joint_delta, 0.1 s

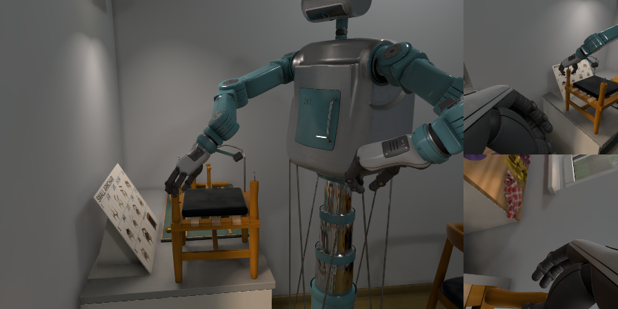R joints 74 -2 -96 58 31 -64 40, 599 -3 1056, 24 -45 -86, 88 48 0, 32, tips 15 23 124, 24 70 125, 6 70 125. L joints 46 64 -23 47 113 -100 -44, 404 493 1174, -29 -53 -80, -83 55 -6, 8, tips 15 -35 124, 24 -58 125, 6 -59 125. Torso joints 494. Base. Camera 944 977 1387, -45 -86 -22, -88 47 -1

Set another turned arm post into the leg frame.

R525514518538517468488501t500500500i500500500m500500500 L499500500501500500500501t500500499i500500500m500500499
